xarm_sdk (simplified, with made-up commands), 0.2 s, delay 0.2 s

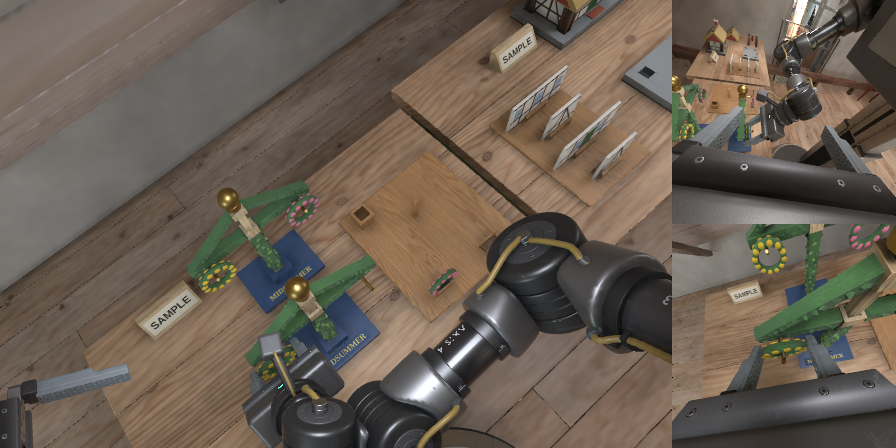R 445 70 933, 64 10 -77, 14 -99 -1, 59. L 401 184 1163, -17 -90 -40, -98 15 9, 110. Base. Camera 276 -25 1594, 42 -11 -90, -51 -85 -13
right.set_servo_cartesian([445.2, 70.1, 932.7, -178.9, -40.0, 7.4])
right.set_gripper_position(454)
left.set_servo_cartesian([400.6, 183.7, 1163.4, 166.9, -65.4, -86.6])
left.set_gripper_position(850)
base.move(0.0, 0.0, 0.0)

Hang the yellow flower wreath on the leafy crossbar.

right.set_servo_cartesian([445.3, 70.3, 932.5, -178.9, -40.0, 7.4])
right.set_gripper_position(594)
left.set_servo_cartesian([400.5, 183.6, 1163.4, 166.9, -65.4, -86.6])
base.move(0.1, 0.0, 0.0)
